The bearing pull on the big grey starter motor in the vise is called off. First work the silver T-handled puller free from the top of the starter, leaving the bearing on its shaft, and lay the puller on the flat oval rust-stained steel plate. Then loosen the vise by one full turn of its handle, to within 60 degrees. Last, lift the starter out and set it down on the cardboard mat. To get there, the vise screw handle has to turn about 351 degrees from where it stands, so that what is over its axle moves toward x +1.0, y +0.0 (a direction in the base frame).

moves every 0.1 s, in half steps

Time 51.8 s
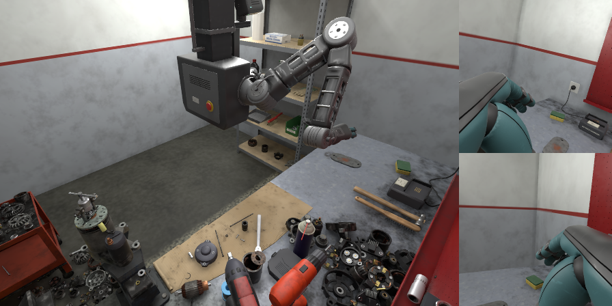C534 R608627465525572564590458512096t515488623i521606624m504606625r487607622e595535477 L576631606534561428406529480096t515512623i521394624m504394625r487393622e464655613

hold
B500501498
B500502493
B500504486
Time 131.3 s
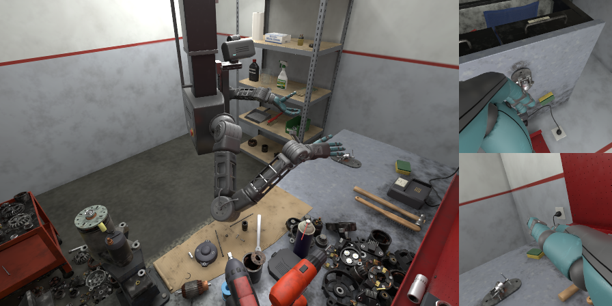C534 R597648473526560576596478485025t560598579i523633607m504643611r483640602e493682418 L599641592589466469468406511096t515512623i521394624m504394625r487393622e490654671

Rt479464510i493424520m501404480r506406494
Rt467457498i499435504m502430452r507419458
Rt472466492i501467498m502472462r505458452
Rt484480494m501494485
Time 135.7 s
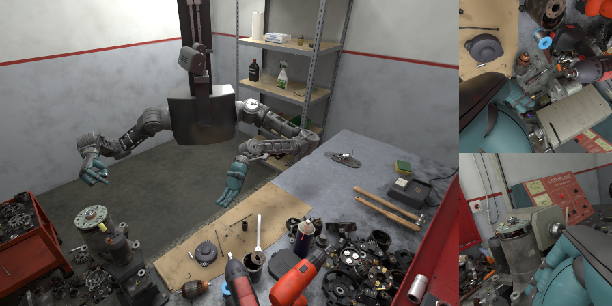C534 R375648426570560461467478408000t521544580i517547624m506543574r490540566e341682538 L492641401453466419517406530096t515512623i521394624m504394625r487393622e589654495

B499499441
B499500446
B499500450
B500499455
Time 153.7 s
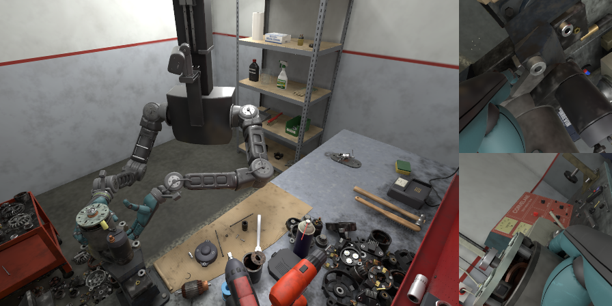C534 R394651374573500432432501427087t510498624i520604625m504595626r487597622e370696503 L408657381429470436522405520096t515536606i521364602m504364604r488366602e528659446

Li500512509m500512508r500506504
Rt509533500i500479504 Li500513510m500513508r500506504
Li500514510m500514508r500507505
Rt510533501i500481504r500492501 Li500515510m500515508
R498472499 L489460488i500515510r500507505
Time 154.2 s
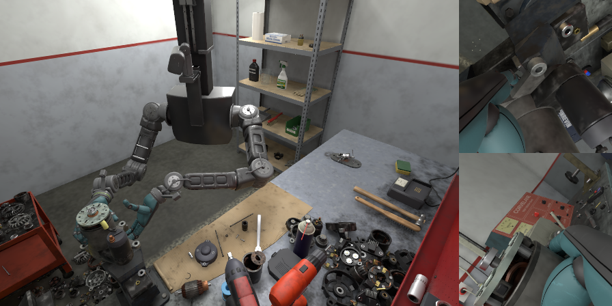C534 R394650374573500432432501427086t510499624i520604625m503596626r487598622e370696503 L408657381429471436522404520096t515536606i521367604m504367606r488368604e528659446

R498466499 L489452488i500515510m500515508
R498454499t505535500i500478505m501486499r501495501 L488438490i500515510
R500446500 L488430490i500516511m500515508
R500436500 L489422488m500516508r500507504
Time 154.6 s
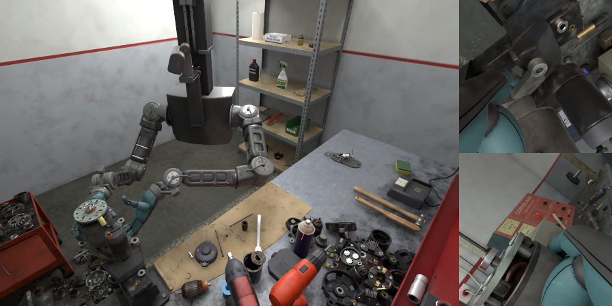C534 R394645374573500432432501427087t510499625i520606624m503596626r487598622e370695501 L408652381429471436522404519096t515536606i521368605m504368607r488369604e528656445

R500434500 L489418488i500517511m500516508
R500436500 L491418487m501516508
R502440501 L491420487i501517511
R502448501 L493426488i501517510
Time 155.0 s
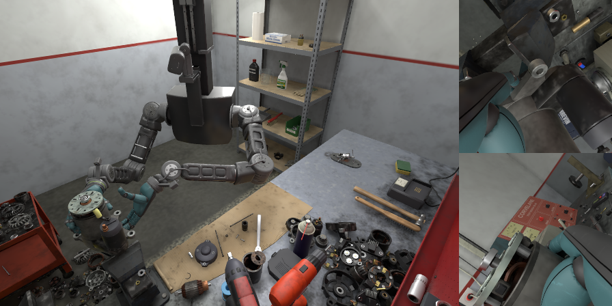C534 R393636374573500431431501427088t510499625i520606624m503596626r487598622e370692497 L407644381429471435522404519096t515536606i520369606m503369608r487370605e527651444

R502452501 L493432488i501517510r501504503
Rt506535500r500496500 L491444487i501518510m502516507
R504474501 L491454487r501504502
R504482501 Li501517510r501503502
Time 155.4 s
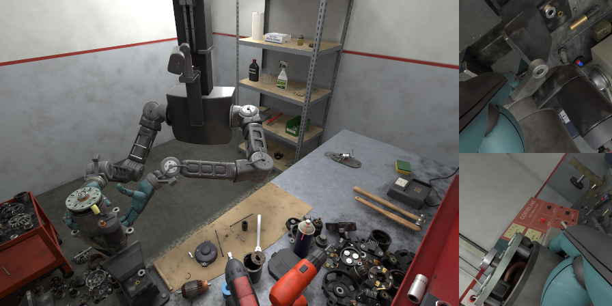C534 R393633374573500431431501427088t511499625i520606624m503596626r487598622e370690495 L407641381429471436522404519096t515536606i521370606m504370608r487371606e527649443

Li501517510
Lm502515507r500502501
B499499504
B497496512
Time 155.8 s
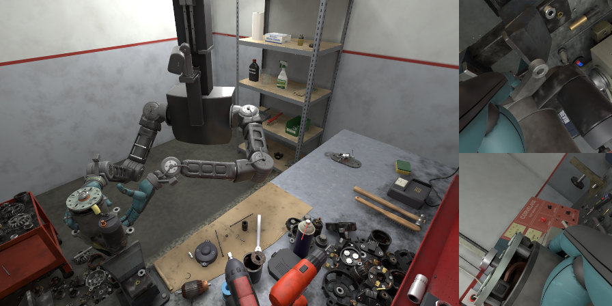C534 R394633374573500431431501427088t511499625i520606624m503596626r487598622e370690495 L407641381429471435522404519096t515536606i521370606m504370608r488371605e527649443

Li501518510 B494493523
Lr500501501 B492490532
B489487540
Lr500501500 B486485548
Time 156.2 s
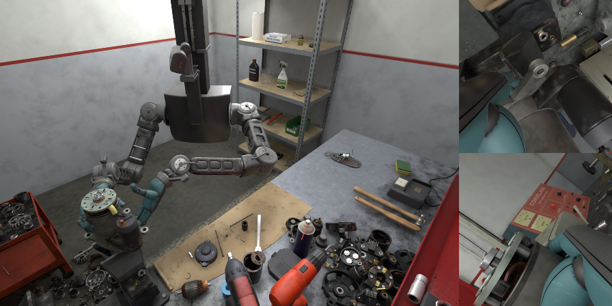C534 R407633372579500439439501421088t511499625i520606624m503596626r487598622e371690491 L420641380436471428520404521096t515536606i521370606m504370608r487370605e532649453

Rt507535500r500495501 B484483556
B481481563
B478479569
Lm502514507r500500501 B474478574
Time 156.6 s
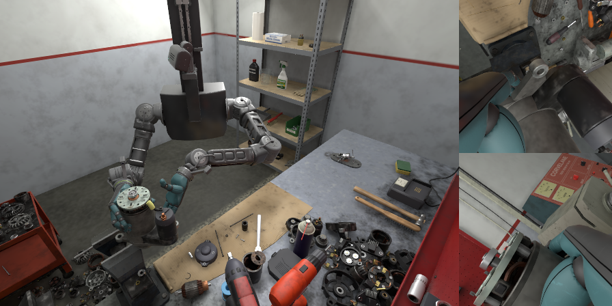C534 R433633374589500455455501411088t511499625i520606624m503596626r486598622e375690485 L444641385451471418516404524096t515536606i521370606m504370608r487370605e540649475

B471479579
B469480582
B467480584
L498460485i500519511 B465482585
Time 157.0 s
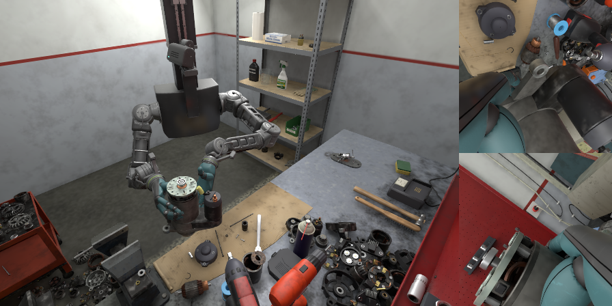C534 R466633387598500478478501402088t511499625i520606624m503596626r486598622e383690480 L475641400472471408509404527096t515536606i522370606m504370608r487369605e546649510

Lr500501500 B463485585
B463487584
L502462486487500501500 B464489582
Lm501515507 B465492579
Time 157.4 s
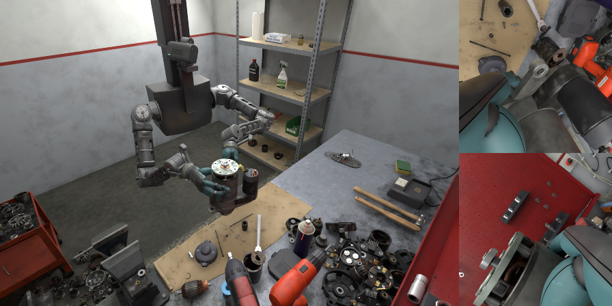C534 R495633408600500499499501400088t511499625i520606624m503596626r486598622e394690481 L500641423492472404503404528096t515536606i522369606m504369608r488370605e545649549

B467495575
Li500520511r501500500 B469497570
R501482502 B472499564
B476500557
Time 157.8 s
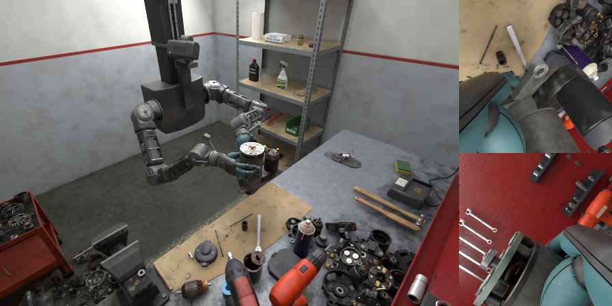C534 R522633438598500522522501402088t511499625i520606624m503596626r486598622e406690485 L523641453513472405497404528096t515536606i521369606m504370608r488369604e540648584

B479501550
B483502542
Lr499500500 B487502533
Li500521511 B491501524
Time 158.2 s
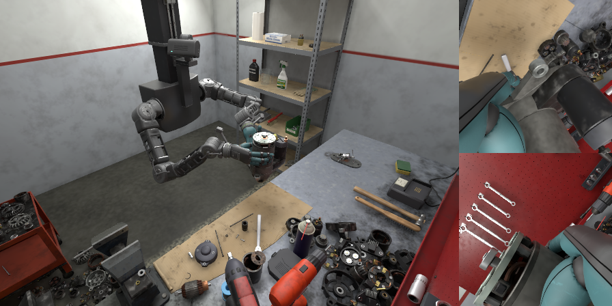C534 R534633456594500533533501406088t511499625i520606624m503596626r486598622e414690490 L534641471524472407494404528096t515536606i521369606m504370608r488369604e534649604

B494501515
Rr501496500
hold
hold
